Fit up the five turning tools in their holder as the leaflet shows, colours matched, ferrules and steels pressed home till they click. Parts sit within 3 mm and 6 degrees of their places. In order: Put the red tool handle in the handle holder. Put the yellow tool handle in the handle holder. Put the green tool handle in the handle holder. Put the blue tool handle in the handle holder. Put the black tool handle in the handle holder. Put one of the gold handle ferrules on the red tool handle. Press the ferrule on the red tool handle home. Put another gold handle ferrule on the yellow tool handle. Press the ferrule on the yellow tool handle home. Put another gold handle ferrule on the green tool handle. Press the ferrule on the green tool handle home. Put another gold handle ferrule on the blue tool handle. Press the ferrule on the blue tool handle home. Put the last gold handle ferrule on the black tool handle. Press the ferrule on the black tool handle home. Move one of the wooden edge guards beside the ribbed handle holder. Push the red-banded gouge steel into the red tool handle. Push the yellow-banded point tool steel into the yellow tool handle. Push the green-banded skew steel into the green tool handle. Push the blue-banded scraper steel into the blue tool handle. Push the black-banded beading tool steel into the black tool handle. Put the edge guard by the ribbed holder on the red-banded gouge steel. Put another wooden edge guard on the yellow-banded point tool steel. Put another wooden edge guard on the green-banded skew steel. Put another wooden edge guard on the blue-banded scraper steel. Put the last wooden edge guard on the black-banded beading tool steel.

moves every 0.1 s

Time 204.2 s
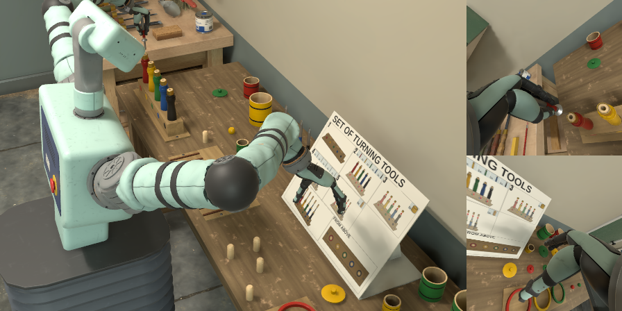C536 R546722512500600500596500473080t513490603i518589604m503590605e497659449 L420724748501600500432500427000t512468604i521455606m505456604e373671666

L498505498501500501500
L498511498503500502500
L498510498
L499507498501500501500
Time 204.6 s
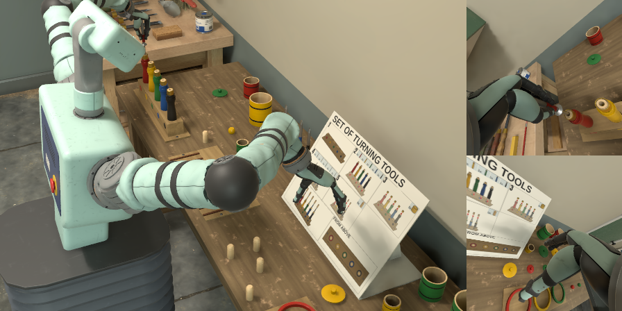C536 R546722512500600500596500473080t513490603i518589604m503590605e497659449 L419729748499600502432501427000t512468604i521455606m505456604e373671666

L499506498
L500505498
L500502498
L499499498
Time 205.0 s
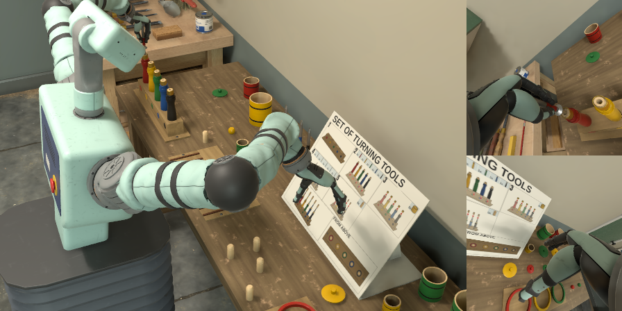C536 R546722512500600500596500473080t513490603i518589604m503590605e497659449 L420732748498600503432501427000t512468604i521455606m505456604e373671666

hold
hold
L499503499501500499500
L499509499502500499500
L499511499
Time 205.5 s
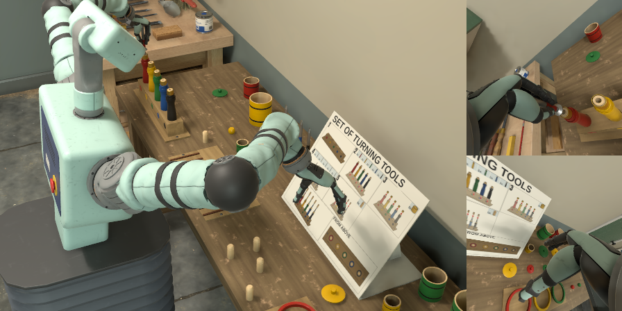C536 R546722512500600500596500473080t513490603i518589604m503590605e497659449 L419734748499600504432502427000t512468604i521455606m505456604e373672666

L500511499
L500508498
L499504498
L499504498
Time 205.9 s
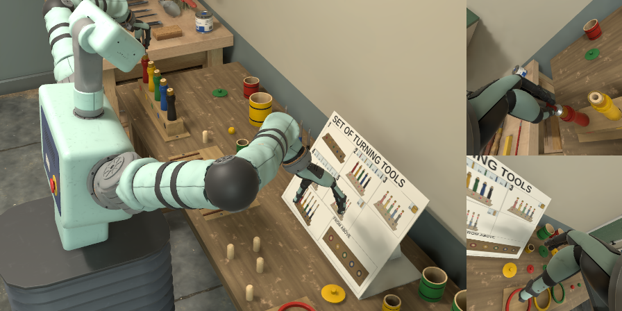C536 R546722512500600500596500473080t513490603i518589604m503590605e497659449 L419738748499600505432503427000t512468604i521455605m505456604e373673667

L500506499
L500508500
L499510500
L499511500
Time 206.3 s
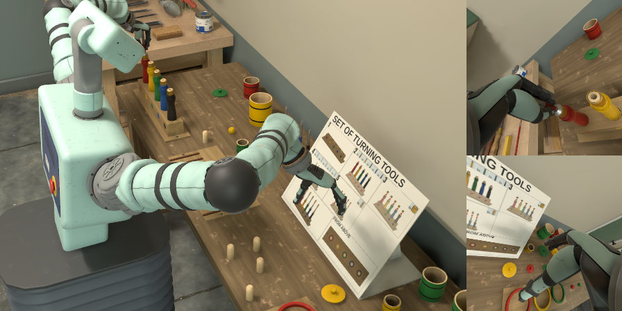C536 R546722511500600500596500473080t513490603i518589604m503590605e497659450 L419738747499600505432503427000t512468604i521456605m505457604e373673667

L499512500
hold
L500512501
hold
